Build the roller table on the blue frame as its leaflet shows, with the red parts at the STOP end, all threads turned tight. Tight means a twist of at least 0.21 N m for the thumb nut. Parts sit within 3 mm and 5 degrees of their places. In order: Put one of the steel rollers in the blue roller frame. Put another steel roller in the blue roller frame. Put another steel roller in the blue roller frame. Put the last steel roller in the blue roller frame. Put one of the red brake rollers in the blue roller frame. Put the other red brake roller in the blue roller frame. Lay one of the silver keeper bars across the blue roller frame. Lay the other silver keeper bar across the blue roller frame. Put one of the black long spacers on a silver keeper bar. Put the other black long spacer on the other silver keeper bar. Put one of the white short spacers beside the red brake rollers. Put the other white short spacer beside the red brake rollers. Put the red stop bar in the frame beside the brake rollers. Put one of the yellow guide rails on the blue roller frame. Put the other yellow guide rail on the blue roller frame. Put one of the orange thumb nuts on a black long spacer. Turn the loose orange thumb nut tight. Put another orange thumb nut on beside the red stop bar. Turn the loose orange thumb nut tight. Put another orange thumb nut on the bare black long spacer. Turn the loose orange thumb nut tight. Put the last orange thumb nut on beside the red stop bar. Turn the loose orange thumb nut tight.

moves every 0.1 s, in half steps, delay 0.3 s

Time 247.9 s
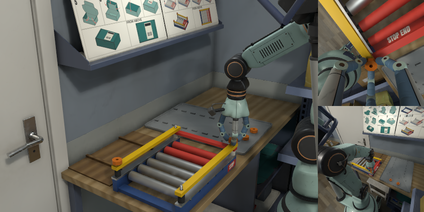C522 R563643530501600499535500594025t500479646i518510646m482511646e631537496

R500500500500618500500
R500500500500618500500t500509496i487495495
R500500500500612500500t500507497i490496496m508494496
R500500498500574500500t500502499i497499499m503498499
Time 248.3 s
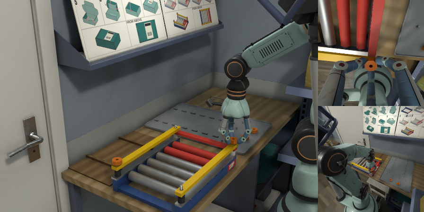C522 R563643530500600499595500532025t500479646i518510646m482511646e630537496

R500500498500530500500t500499500i501500500m499501500
R500500500500506500500t500497500i503501500m497502500
R500500500500488500500t500497500i502502500m497501500
R500500500500446500500
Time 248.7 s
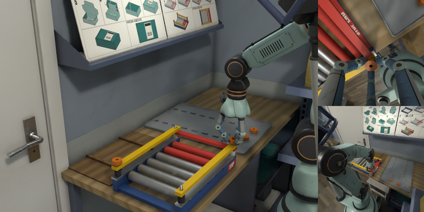C522 R563643530500600499597500477027t500478646i519511647m482511646e631537496

R500500500502404500500t500498500i501501500
R500500500502386500500m499501500
R500500500500382500500m498501500
R500500500500384498500i501501500
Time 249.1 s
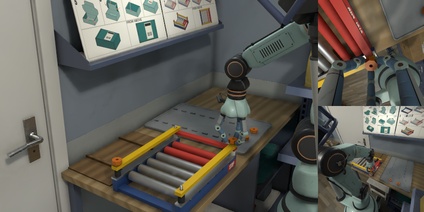C522 R563643530500600499599500514033t500475646i521512647m479512646e631537496

R500500500500382500500
R500500500500382500500
R500500500500382500500
R500500500500382500500
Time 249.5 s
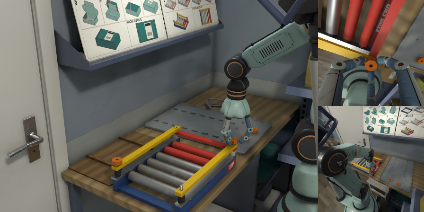C522 R563643530501600500551500586035t500475646i522513647m478513646e631537496

R500500500500382500500
R500500500500380498500
R500500500500380498500
R500500500500382500500
